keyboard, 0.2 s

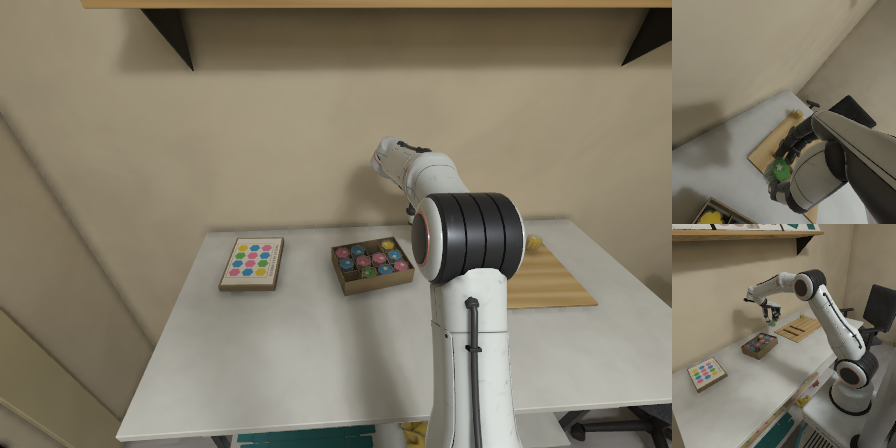R 275 553 726, 7 100 2, 96 -7 26, 38, tips 22 36 176, 34 94 178, 9 95 177, -14 60 80, -31 59 72. Base. Camera 699, 0 60 80, 100 0 0

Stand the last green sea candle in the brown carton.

> a47 f2 w2 x15
